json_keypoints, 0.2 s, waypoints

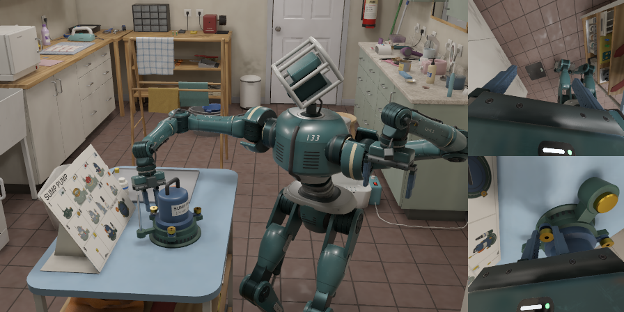R 495 -364 80, 12 27 -96, -91 41 0, 27. L 331 402 319, 0 0 -100, 0 -100 0, 110. Base. Camera 1560 784 924, -74 -55 -39, -59 80 0
{"right": {"points": [480.3, -396.0, 195.2, 516.0, -373.6, 80.4, 473.5, -354.6, 80.4]}, "left": {"points": [331.4, 402.6, 438.8, 330.9, 337.3, 318.9, 330.9, 467.3, 318.6]}, "base": [0.0, 0.0, 0.000]}

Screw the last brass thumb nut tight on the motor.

{"right": {"points": [470.9, -390.4, 194.2, 514.3, -381.2, 79.2, 470.9, -345.0, 79.6]}, "left": {"points": [330.8, 402.1, 438.6, 330.9, 337.0, 318.6, 330.7, 467.0, 318.6]}, "base": [0.6, 0.0, -0.001]}
